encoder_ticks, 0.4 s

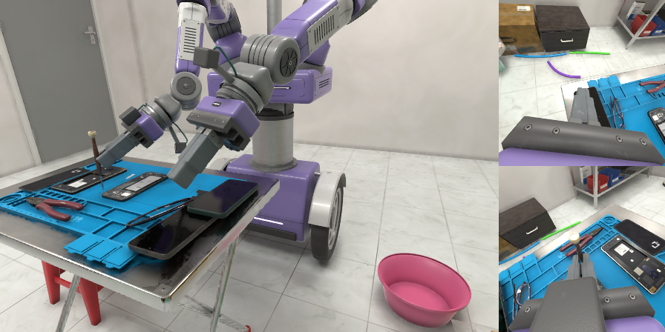R joints -25 81 -21 77 73 -42 -33, 663 -103 83, 74 -43 -52, -51 -86 0, 7. L joints 26 77 38 56 124 -15 -12, 753 169 121, 70 -31 -64, -40 -92 0, 0. Torso joints 12. Camera 1045 421 272, -84 -42 -35, -44 90 -4
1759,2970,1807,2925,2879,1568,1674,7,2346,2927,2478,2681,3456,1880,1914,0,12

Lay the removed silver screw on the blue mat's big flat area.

1811,3095,1917,2602,3173,1340,1427,0,2346,2929,2479,2679,3456,1880,1913,0,13
